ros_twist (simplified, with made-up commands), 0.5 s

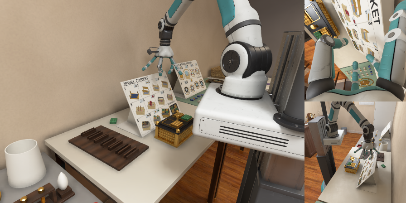R 453 -364 292, 0 0 -100, -1 -100 0, 67, tips 0 -42 146, 110 -36 131, 24 34 146, -24 34 147, -113 -37 129. Base. Camera 99 674 518, 35 -87 -35, -92 -39 5

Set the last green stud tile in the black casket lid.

twist: {linear: {x: 0.173, y: 0.178, z: 0.018}, angular: {x: -0.02, y: -0.01, z: 0.07}}
gripper: {position: 0.067}
thumb: {thumb_x: 0.000, thumb_y: 0.000, thumb_z: 0.000}
index: {index_x: 0.000, index_y: 0.000, index_z: 0.000}
middle: {middle_x: 0.000, middle_y: 0.000, middle_z: 0.000}
ring: {ring_x: 0.000, ring_y: 0.000, ring_z: 0.000}
little: {little_x: 0.000, little_y: 0.000, little_z: 0.000}
cmd_vel: {linear: {x: 0.000, y: 0.000}, angular: {z: 0.000}}
